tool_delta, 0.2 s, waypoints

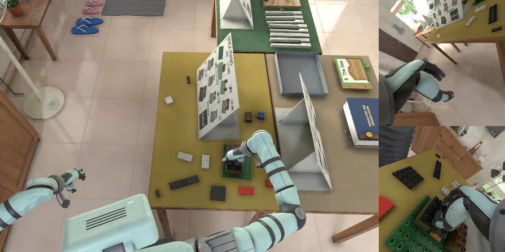R 184 1184 522, 4 100 -8, -99 5 11, 7, tips 14 24 89, 16 52 88, 5 36 62. L -420 1097 403, 1 100 0, -38 0 -92, 39, tips 12 -13 104, 18 -65 105, 3 -65 105. Base. Camera 2014, 0 86 52, 100 0 0

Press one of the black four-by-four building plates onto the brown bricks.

R501500512501501500510t500497505i497514509m500500501 L500497500500500500501t500500500i500499500m500499500 B500500500
